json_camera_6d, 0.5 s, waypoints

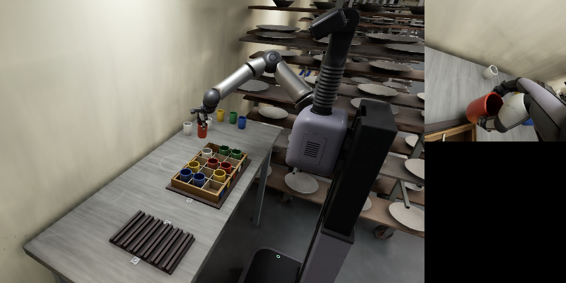R -50 -76 1208, -4 86 51, -31 -49 81, 42, tips 13 11 104, 20 64 105, 6 66 105, -8 36 47. Base. Camera 696, 4 -86 -50
{"arm": {"position": [-0.050, -0.076, 1.208], "rotation": [-0.949, 0.128, -0.287, -0.312, -0.490, 0.814], "gripper": 0.042, "thumb": [0.013, 0.011, 0.104], "index": [0.020, 0.064, 0.105], "middle": [0.006, 0.066, 0.105], "ring": [-0.008, 0.036, 0.047]}, "base": [0.000, 0.000, 0.000]}

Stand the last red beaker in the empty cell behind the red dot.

{"arm": {"position": [-0.051, 0.010, 1.081], "rotation": [-0.949, 0.130, -0.287, -0.313, -0.486, 0.816], "gripper": 0.027, "thumb": [0.014, 0.023, 0.103], "index": [0.019, 0.059, 0.105], "middle": [0.006, 0.059, 0.104], "ring": [-0.008, 0.035, 0.048]}, "base": [0.000, 0.000, 0.000]}
